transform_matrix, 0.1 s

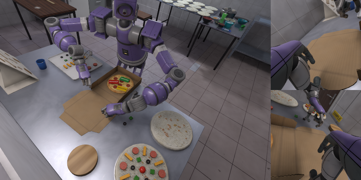R 434 -69 81, 0 15 -99, 69 72 11, 31, tips 16 15 108, 16 78 109, 6 44 74, -10 40 66. L 552 147 43, -4 -27 -96, -47 86 -22, 24, tips 16 -21 107, 15 -77 115, 6 -43 73, -10 -40 65. Base. Camera 959 380 759, -67 -18 -72, -38 92 12
right matrix: -0.723 0.691 0.000 0.434 0.683 0.715 0.147 -0.069 0.101 0.106 -0.989 0.081; gripper: 0.031; thumb: 0.016 0.015 0.108; index: 0.016 0.078 0.109; middle: 0.006 0.044 0.074; ring: -0.010 0.040 0.066
left matrix: -0.884 -0.466 -0.039 0.552 -0.441 0.857 -0.267 0.147 0.158 -0.219 -0.963 0.043; gripper: 0.024; thumb: 0.016 -0.021 0.107; index: 0.015 -0.077 0.115; middle: 0.006 -0.043 0.073; ring: -0.010 -0.040 0.065
base: 0.000 0.000 0.000

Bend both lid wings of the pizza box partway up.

right matrix: -0.842 0.537 0.050 0.460 0.535 0.823 0.190 -0.092 0.061 0.186 -0.981 0.081; gripper: 0.028; thumb: 0.016 0.018 0.107; index: 0.016 0.076 0.109; middle: 0.006 0.044 0.073; ring: -0.010 0.040 0.065
left matrix: -0.959 -0.282 -0.024 0.549 -0.267 0.928 -0.261 0.148 0.096 -0.244 -0.965 0.041; gripper: 0.019; thumb: 0.016 -0.024 0.106; index: 0.017 -0.069 0.107; middle: 0.006 -0.043 0.071; ring: -0.010 -0.040 0.063
